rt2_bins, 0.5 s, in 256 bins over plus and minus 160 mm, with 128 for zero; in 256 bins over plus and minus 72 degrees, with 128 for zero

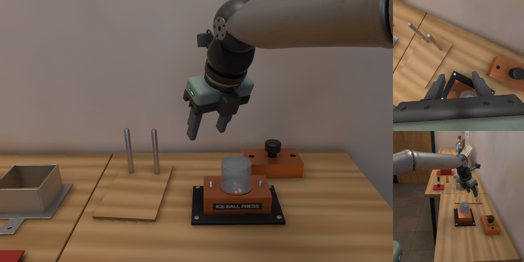R 579 307 143, 37 22 -90, 52 -86 0, 56. Base. Camera -30 305 409, 91 3 -40, 3 -100 -2

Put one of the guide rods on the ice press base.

0 159 196 133 129 127 134 163 128 128 128
